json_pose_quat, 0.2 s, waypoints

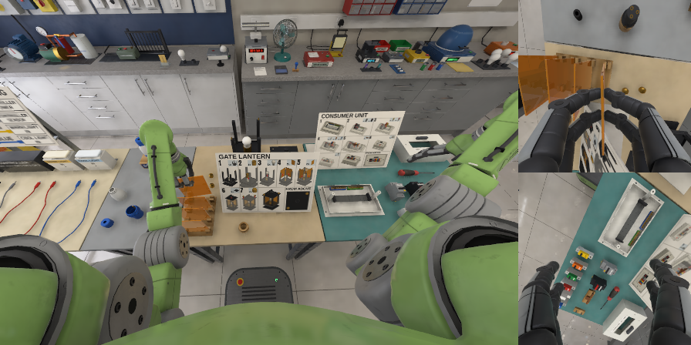R 400 -605 317, 0 0 -100, 86 51 0, 126, tips 18 -74 147, 18 74 147, -18 74 147, -18 -74 147. L 475 269 200, 0 0 -100, 99 10 0, 0, tips 18 4 145, 18 -10 144, -18 -9 144, -18 5 143. Base. Head -2 56. Camera 104 -5 795, 56 -2 -83, -4 -100 0
{"right": {"position": [0.400, -0.605, 0.317], "rotation": [0.000, -0.493, -0.870, -0.002], "gripper": 0.126, "thumb": [0.018, -0.074, 0.147], "index": [0.018, 0.074, 0.147], "middle": [-0.018, 0.074, 0.147], "ring": [-0.018, -0.074, 0.147]}, "left": {"position": [0.475, 0.269, 0.200], "rotation": [0.000, -0.670, -0.742, 0.002], "gripper": 0.000, "thumb": [0.018, 0.004, 0.145], "index": [0.018, -0.010, 0.144], "middle": [-0.018, -0.009, 0.144], "ring": [-0.018, 0.005, 0.143]}, "base": [0.000, 0.000, 0.000], "head": [-0.042, 0.980]}

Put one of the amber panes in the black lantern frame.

{"right": {"position": [0.397, -0.606, 0.318], "rotation": [-0.001, -0.493, -0.870, -0.002]}, "left": {"position": [0.471, 0.269, 0.201], "rotation": [-0.001, -0.670, -0.742, 0.001], "thumb": [0.018, -0.008, 0.139], "index": [0.018, 0.006, 0.137], "middle": [-0.018, 0.007, 0.137], "ring": [-0.018, -0.006, 0.138]}, "base": [0.019, 0.000, 0.000]}
